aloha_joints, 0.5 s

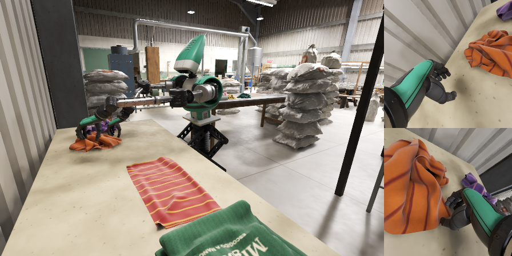R joints 100 17 -111 79 56 -78 108, 615 -77 840, 3 -2 -100, 81 -58 3, 36, tips 15 21 124, 21 72 125, 4 72 125, -12 73 122, -27 75 109. L joints 96 26 -90 36 115 -46 -36, 757 204 942, 14 -10 -99, -80 57 -17, 46, tips 15 -16 124, 21 -77 126, 4 -77 125, -13 -77 122, -28 -79 109. Torso joints 226. Base. Camera 755 1227 1268, -47 -83 -29, -87 49 1
[1.674, 0.459, -1.575, 0.635, 2.012, -0.810, -0.630, 0.48, 0.015, -0.016, 0.124, 0.021, -0.077, 0.126, 0.004, -0.077, 0.125, -0.013, -0.077, 0.122, -0.028, -0.079, 0.109, 1.749, 0.299, -1.943, 1.385, 0.981, -1.368, 1.884, 0.37, 0.015, 0.021, 0.124, 0.021, 0.072, 0.125, 0.004, 0.072, 0.125, -0.012, 0.073, 0.122, -0.027, 0.075, 0.109, 0.226, 0.000, 0.000, 0.000]

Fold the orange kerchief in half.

[1.673, 0.454, -1.574, 0.627, 2.013, -0.812, -0.633, 0.48, 0.015, -0.016, 0.124, 0.021, -0.077, 0.125, 0.004, -0.077, 0.125, -0.013, -0.077, 0.121, -0.028, -0.079, 0.109, 1.732, 0.292, -1.946, 1.368, 0.971, -1.356, 1.886, 0.37, 0.015, 0.021, 0.124, 0.021, 0.073, 0.126, 0.004, 0.072, 0.125, -0.012, 0.072, 0.122, -0.027, 0.075, 0.109, 0.226, 0.000, 0.000, 0.000]
